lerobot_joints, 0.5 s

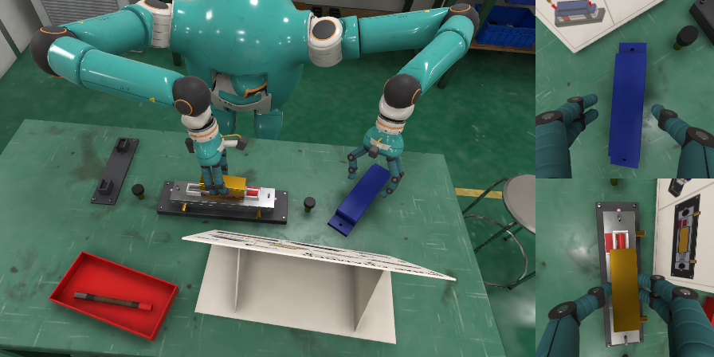R joints 134 53 -83 101 105 -75 76, 512 1 101, 10 21 -97, 99 0 10, 29, tips 0 -24 145, 12 23 146, -12 22 146. L joints 101 115 -64 129 -84 67 -82, 458 357 74, 33 -5 -94, -55 -82 -15, 74, tips 0 46 145, 12 -45 147, -12 -45 147. Torso joints 323. Base. Camera 971 96 757, -59 1 -81, -6 100 6
{"right_j1.pos": 134.3, "right_j2.pos": 52.9, "right_j3.pos": -82.8, "right_j4.pos": 100.7, "right_j5.pos": 104.9, "right_j6.pos": -75.1, "right_j7.pos": 76.4, "right_grip.pos": 23, "right_thumb_x.pos": 0.0, "right_thumb_y.pos": -23.6, "right_thumb_z.pos": 144.9, "right_index_x.pos": 11.5, "right_index_y.pos": 22.7, "right_index_z.pos": 146.1, "right_middle_x.pos": -11.5, "right_middle_y.pos": 22.0, "right_middle_z.pos": 146.4, "left_j1.pos": 100.9, "left_j2.pos": 115.0, "left_j3.pos": -63.9, "left_j4.pos": 129.0, "left_j5.pos": -83.5, "left_j6.pos": 67.5, "left_j7.pos": -81.7, "left_grip.pos": 58, "left_thumb_x.pos": 0.0, "left_thumb_y.pos": 45.8, "left_thumb_z.pos": 145.4, "left_index_x.pos": 11.5, "left_index_y.pos": -44.9, "left_index_z.pos": 146.8, "left_middle_x.pos": -11.5, "left_middle_y.pos": -44.7, "left_middle_z.pos": 146.7, "t1.pos": 322.5, "forward.pos": 0.0, "left.pos": 0.0, "turn_left.pos": 0.0}

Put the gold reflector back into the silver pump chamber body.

{"right_j1.pos": 133.0, "right_j2.pos": 52.6, "right_j3.pos": -83.2, "right_j4.pos": 101.0, "right_j5.pos": 103.7, "right_j6.pos": -74.0, "right_j7.pos": 76.8, "right_grip.pos": 11, "right_thumb_x.pos": 0.0, "right_thumb_y.pos": -9.7, "right_thumb_z.pos": 139.9, "right_index_x.pos": 11.5, "right_index_y.pos": 12.0, "right_index_z.pos": 143.2, "right_middle_x.pos": -11.5, "right_middle_y.pos": 9.3, "right_middle_z.pos": 142.3, "left_j1.pos": 96.6, "left_j2.pos": 113.8, "left_j3.pos": -66.5, "left_j4.pos": 130.1, "left_j5.pos": -88.9, "left_j6.pos": 62.0, "left_j7.pos": -79.4, "left_grip.pos": 59, "left_thumb_x.pos": 0.0, "left_thumb_y.pos": 46.6, "left_thumb_z.pos": 145.3, "left_index_x.pos": 11.5, "left_index_y.pos": -45.6, "left_index_z.pos": 146.7, "left_middle_x.pos": -11.5, "left_middle_y.pos": -45.1, "left_middle_z.pos": 146.7, "t1.pos": 322.5, "forward.pos": 0.0, "left.pos": -0.2, "turn_left.pos": 0.0}
